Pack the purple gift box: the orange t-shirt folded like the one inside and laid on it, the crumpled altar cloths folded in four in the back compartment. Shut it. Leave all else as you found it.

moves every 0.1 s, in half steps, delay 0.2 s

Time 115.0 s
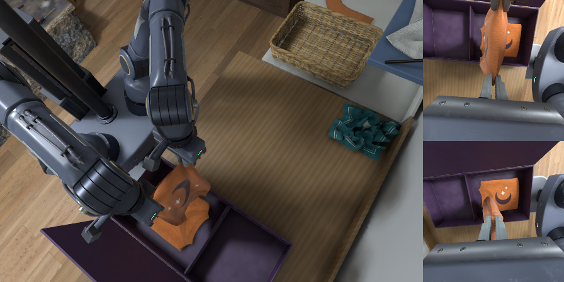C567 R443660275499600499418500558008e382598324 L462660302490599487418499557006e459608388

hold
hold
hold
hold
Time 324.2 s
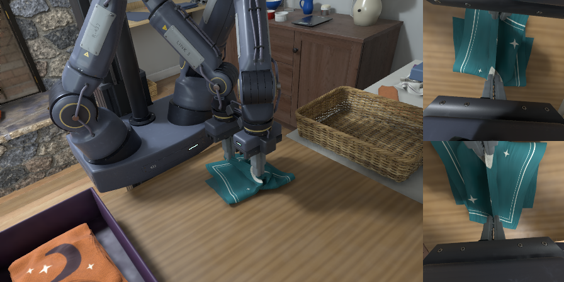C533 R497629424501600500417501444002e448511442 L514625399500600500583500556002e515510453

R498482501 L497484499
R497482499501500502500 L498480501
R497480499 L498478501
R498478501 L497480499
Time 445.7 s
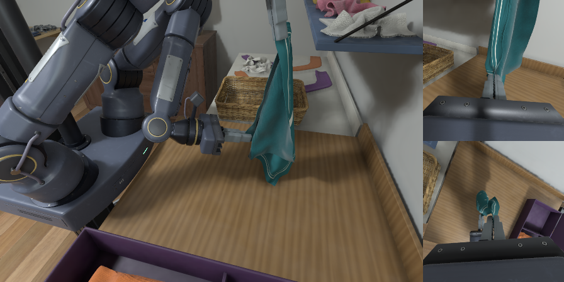C539 R531534361525596486524480405002e452522368 L521595365596526512512500401002e485524411

R491500494500496502500 L490494512501516508500
R491500496498496502500 L489492514501518508500
R491500496498494500500 L487492516501520508500
R490500498500494500500 L489492518500520510500
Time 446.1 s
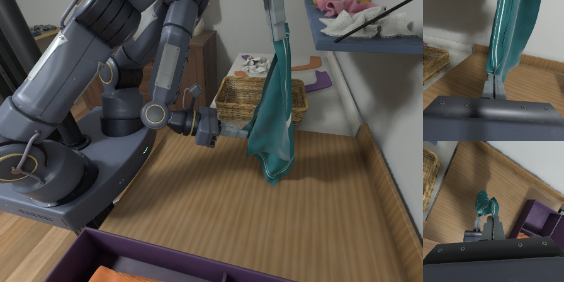C539 R530534360524596487527480406002e451522370 L520594368595532501501501400002e483519420

R489500496500494500500 L489490518500520510500
R487502496500494500500 L491488519500520510500
R487502496498494500500 L489490518500522510500
R487500496498494502500 L488490520500524510500
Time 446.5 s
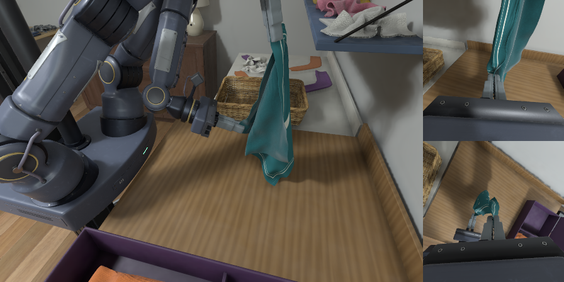C539 R529535360525596487531480407002e448521373 L518592372592538487486501401002e478512432

R487502496498492502500 L490488523502526511500
R485502495500488502500 L492486525504530511500
R484502497498484502500 L491486527506532511500
R485502495498484502500 L491486529506534509500
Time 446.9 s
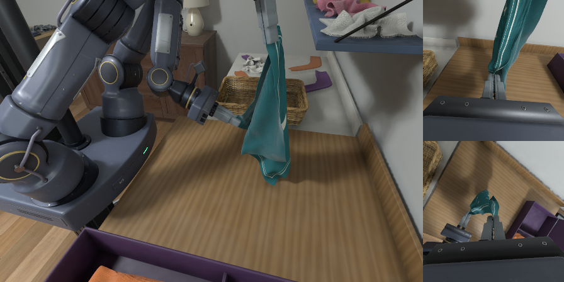C539 R527536359525596488536479409002e446521376 L516590376585545472469500405002e468506448

R483504495497484504500 L491484529506534509500
R483506495497484504500 L491484529506536511500
R480506496496484501500 L492482531504536511500
R484504497498486502500 L492486525503528509500
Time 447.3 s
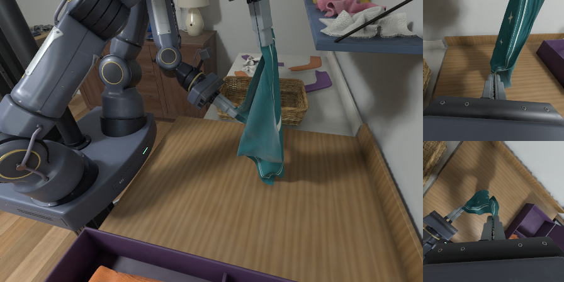C539 R524536358524596489547478415002e443520378 L515587383573552455447502415002e449500460

R486502498498490502500 L493492519505520507500
R489502494500492502500 L494494511505518505500
R488502498498492502500 L494494511503516505500
R490500498 L496494513504512503500
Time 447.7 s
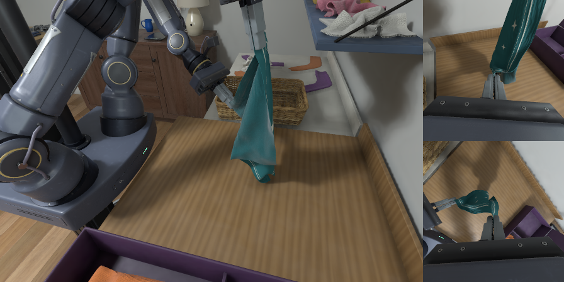C539 R521538358524596489555477419002e441520381 L514585388560558445432501427002e440499465

R494500499500496500500 L498496510
hold
hold
hold
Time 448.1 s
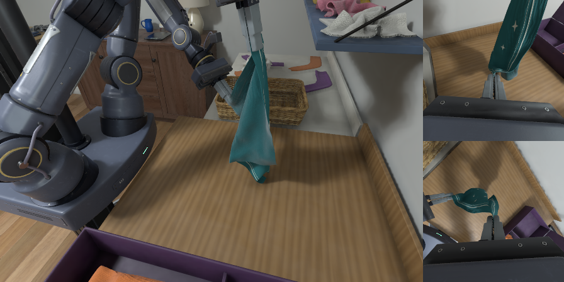C539 R520538358524597490558477422002e440520381 L513584390555560442427501432002e439500469

hold
Re506508503
Re513516506
Re517520507
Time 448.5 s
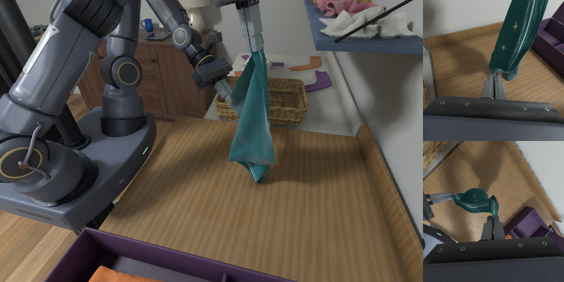C539 R520538358524597490558478422002e440520381 L514584390555560442427501432002e439500469

R494498497500498500500 L496498501502506502500
R489502496498494500500 L492492511505516505500
R482502497498490502500 L492486521507522505500
R478504496498488502500 L493482527509526506500e497538562
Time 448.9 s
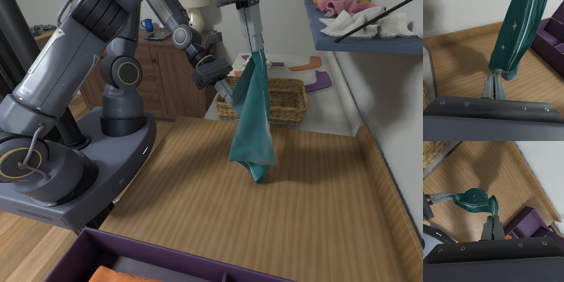C539 R520538358524597490559477422002e441523383 L513584390553561441425500434002e439502473

R473506493500484502500 L491480527513530506500e500540559
R469508490499482504500 L490478531515532507500
R465508490499484504500 L488476532517534507500
R465508492499484504500e481502517 L488476530517534507500
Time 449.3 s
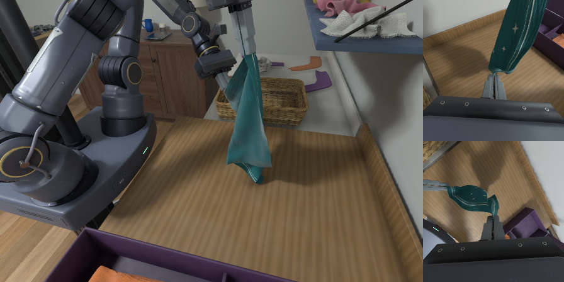C539 R515540357523597491567478429002e438522386 L512580396538568437413502450002e439510484

R463510491498482502500 L488476530517534509500
R465510494497482504500 L487476526517532507500
R465508494499484504500 L487474526517532505500
R465508494502484502500 L485472526518530503500
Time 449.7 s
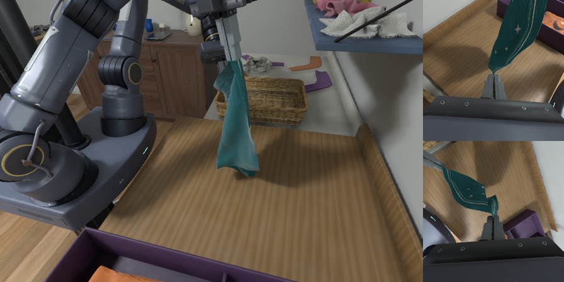C539 R508542355522597493575478438002e433522390 L510575403519577439404501472002e441514489

R466508496502484500500 L486472524518526499500
R468508496502484502500 L486472522519524495500
R468508496502484502500 L486470520519524495500
R470508499502484502500 L486472520519522495500
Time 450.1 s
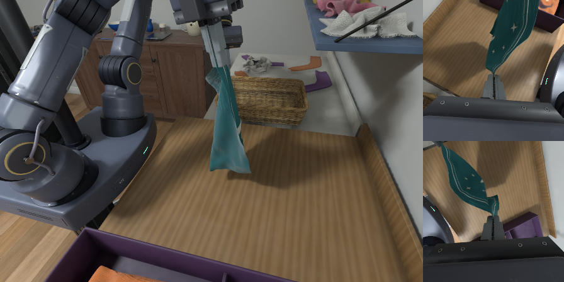C539 R502544355522598496582480447002e428521392 L508570409506584447400503493002e443514488

R470508499500486500500 L485470518517522495500
R470508499502486500500 L485470516517520495500
R470508499502486502500 L485472514517520497500
R470508499502488502500 L486474512515516495500
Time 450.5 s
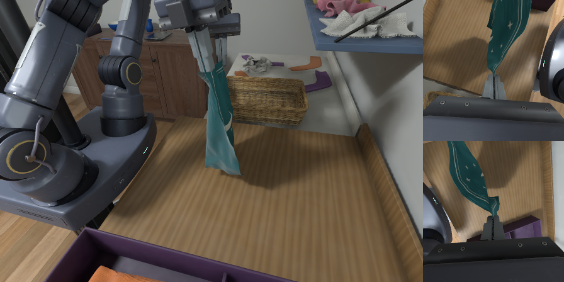C539 R496546355521598499588481456002e422519394 L506564413502590457401506510002e443512485

R470506499502490500500 L486476512514510492500
R467506500502490498500 L484476511514506490500
R469506501502490498500 L482476511512506490500
R471506501504492501500 L482476509512504492500
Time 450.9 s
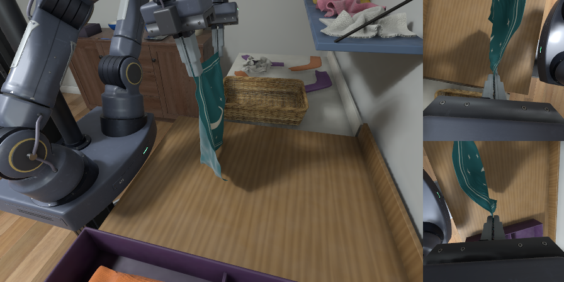C539 R490548355520598503591482464002e417518395 L503559416502595467402509520002e440509483

R471506501504492501500 L484478507512502492500
R472506499502492500500 L485480505512502492500
R474504499502492498500 L485482505510504492500
R476502500502494500500e488504508 L485482505509504494500
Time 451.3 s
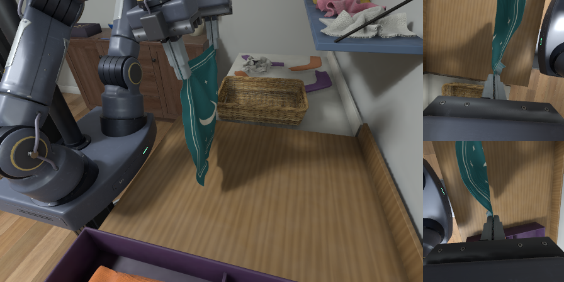C539 R484549355520598506594483469002e412517395 L500554418508597475404514523002e437508483

R478502500502494500500e494510511 L487484504509502494500
R482504501e496510509 L489486502507502495500
Re497506506
hold
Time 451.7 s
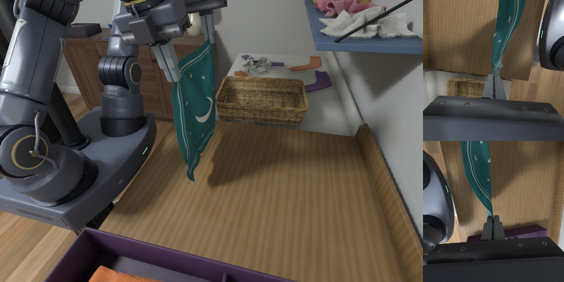C539 R480550356520598508595483473002e410518397 L498551420512598482405517526002e436509484

hold
hold
hold
hold
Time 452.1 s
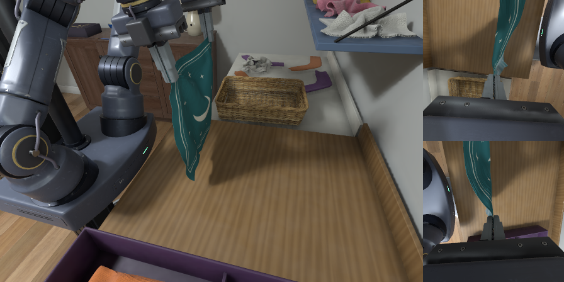C539 R479550356520598508595483473002e410519397 L498550420512598482405517527002e436509484

L497498495
hold
hold
L496500499
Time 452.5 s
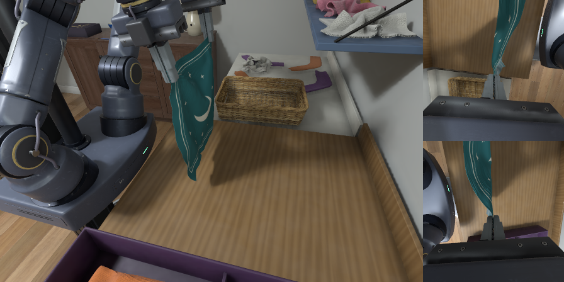C539 R479550356520598508595483473002e410519397 L497550419512598482405517527002e436508483

hold
hold
hold
hold
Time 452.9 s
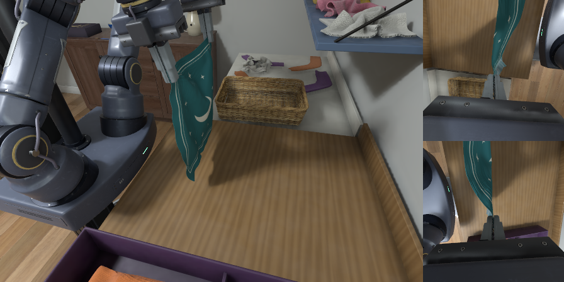C539 R479550356520598508595483473002e410519397 L497551419512598482405517527002e436509484

hold
hold
hold
hold
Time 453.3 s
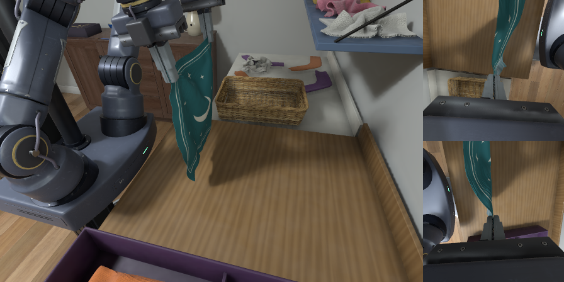C539 R479550356520598508595483473002e410519397 L497551419512598482405517527002e436509484

hold
hold
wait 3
Le509508508
Le520516516
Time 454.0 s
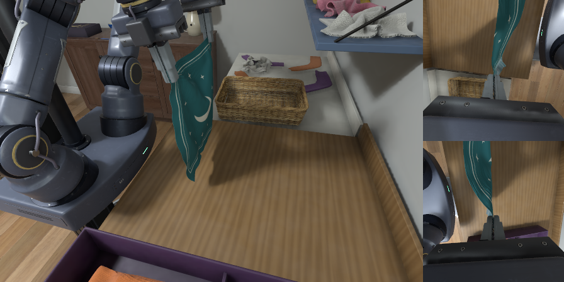C539 R479550356520598508595483473002e410519397 L497550419512598482405517527002e436509484

Le525520519
R497502493 L498502498
R494506487500500502500e495490491 L499504496502500500500e497494493
R495508481498500502500 L499508496504500501500
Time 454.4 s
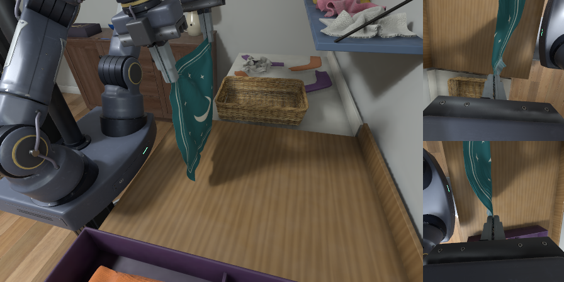C539 R479551356520598508595483473002e411518397 L497551419512598482405517527002e439512486

R495508481497500504500 L499510496506500501500
R499512482497500504500e505496495 L501512496506500501500
R499514482497500504500e502492490 L503514494506498501500
R499516482495500503500e505494493 L503516494506498501500
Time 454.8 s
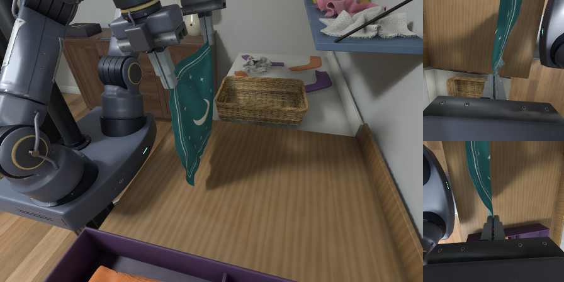C539 R479553352517598507595485473002e411517395 L498553419511598485405515527002e438509483

R501518482495500505500 L503518492506500501500
R504522487497500506500 L507520493504500503500
R506524489499500504500 L511522494504500503500
R514526488501500504500 L518524493504500503500
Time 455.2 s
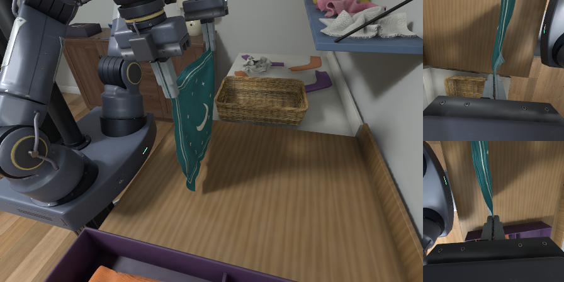C539 R480557349514599504596488473002e413516395 L499557418510599489404512527002e438506479

R522528490501500504500 L522526490501500504500
R530530489501500506500 L528528489501500504500
R534532490501500506500 L534530490501500504500
R536532490501500504500 L536532490501500504500
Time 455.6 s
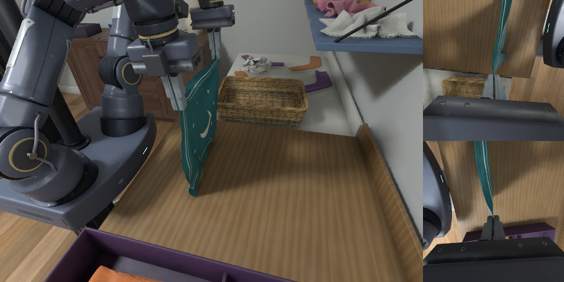C539 R485563347510599505596491473002e419518393 L504563416507599491404509527002e443504474

R534532490502500502500 L534532490501500504500
R530530489502500502500 L530532489502500502500
R530532489502500502500 L530532489502500502500
R530532491502500502500 L530532489502500502500
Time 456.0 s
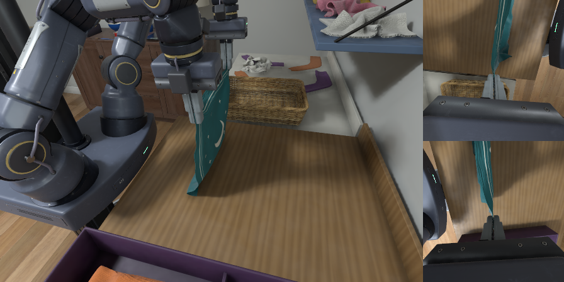C539 R492570345507600506596495473002e428520391 L512570414503600492404505527002e456510476

R530532489 L530532489
R528530489500500502500 L528530491500500502500
R528528491 L528528491
R528528491502500502500 L528526491502500502500
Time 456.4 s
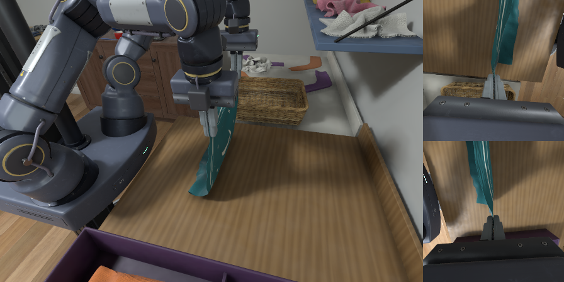C539 R499577343505600506596497473002e435523388 L519577412501600492404503527002e465516475

R528528491 L528526491
R526526490 L526526490
R524524492500498500500 L524524492500500500500
R522522492500500502500 L522522492
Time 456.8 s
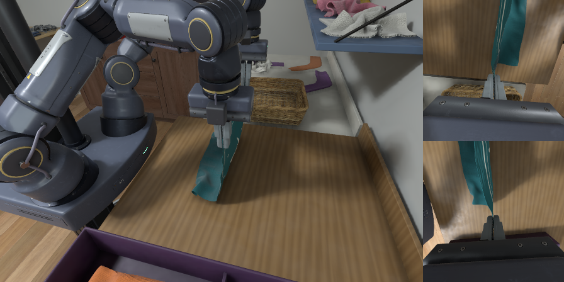C539 R506583341504600507596498473002e442526386 L525583411500600493404502527002e473520473

R520520491502500502500 L522520492500502502500
R518518493 L518518493
R515516495 L515516495
R509510495 L509510495
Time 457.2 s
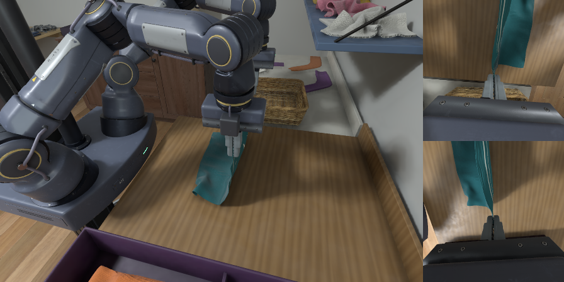C539 R510588340503600507596500473002e447528383 L530588409499600493404501527002e478524471

L503502496502500500500
R498498498500500500500
hold
hold
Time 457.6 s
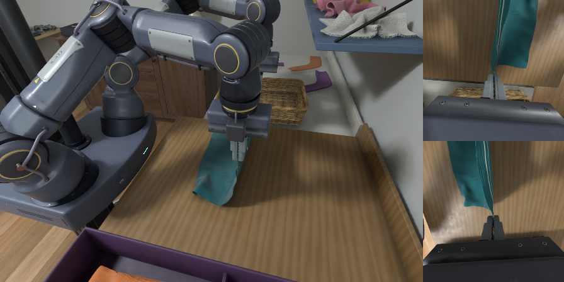C539 R512589339503600507596499473002e448529383 L531589409499600494404500527002e479525470

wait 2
L498496502
hold
L498498500
hold
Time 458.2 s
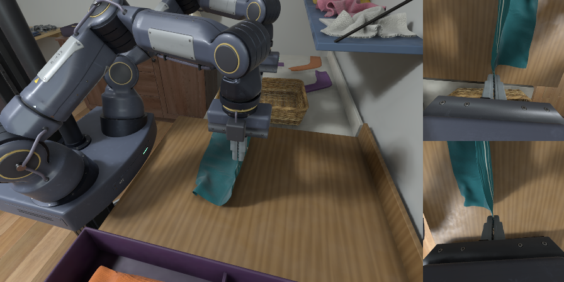C539 R512589339502600507596500473002e448529382 L532589409499600494404500527002e479525470

hold
hold
hold
hold
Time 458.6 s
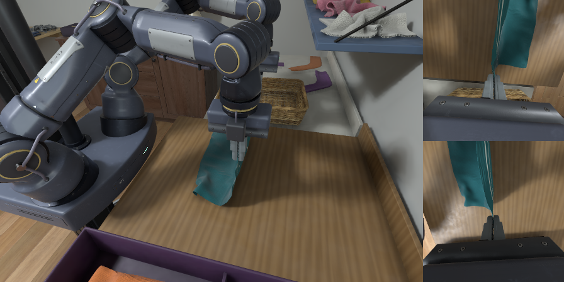C539 R512589339502600507596500473002e448529382 L532589409498600494404500527002e479525470

R502504498 L500502498
R509508497 L505506497
R511512496 L507510497
R511512496500500502500e517518497 L505512497
R511514496 L503512496
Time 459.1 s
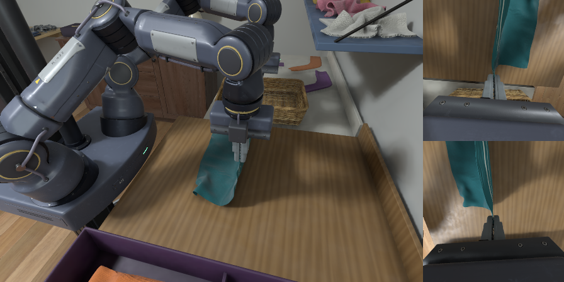C539 R514591339502600507596500473002e449530382 L533591409498600494404500527002e480526470

R509514495 L503514496
R507516497 L502514498e509516504
R504518499 L500514500
R500518500 L496516501498498500500
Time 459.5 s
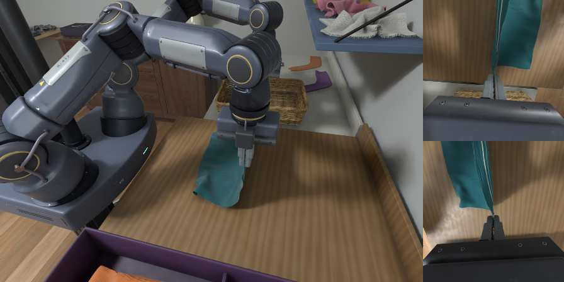C539 R516594339501600507596500473002e452533381 L534594408499600493404500527002e482528470

R496516499498500498500 L492516499
R490516500 L488516500498500498500
R488518500499500496500 L483518503
R486518501499500496500 L481518505499500496500
